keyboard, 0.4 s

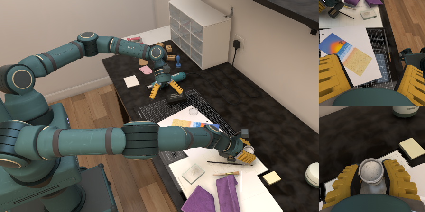R 269 831 636, 80 60 6, 8 0 -100, 36. L -33 718 864, 13 65 -75, -99 0 -17, 85. Camera 1631, -6 66 75, 100 9 0

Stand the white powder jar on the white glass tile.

R> f9 s1 z23 L> x1
